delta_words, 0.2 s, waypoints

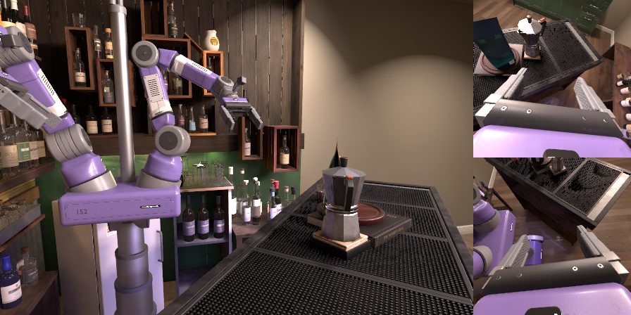R -398 6 591, 71 68 22, 32 -3 -95, 94. L 29 26 934, 37 59 -72, -89 -1 -46, 94. Camera 360, 0 15 99, 100 1 0

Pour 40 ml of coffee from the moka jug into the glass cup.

hold
